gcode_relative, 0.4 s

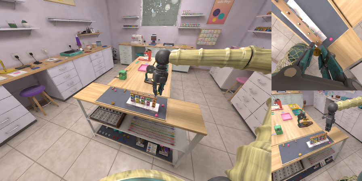R 599 -271 203, -1 0 -100, -7 -100 0, 22. Base. Head -12 36. Camera 136 -19 578, 79 -17 -59, -21 -98 0

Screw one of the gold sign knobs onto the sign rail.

G91 G1 X2.9 Y1.2 Z-12.9 A-0.3 B-0.2 C8.4 S0.5
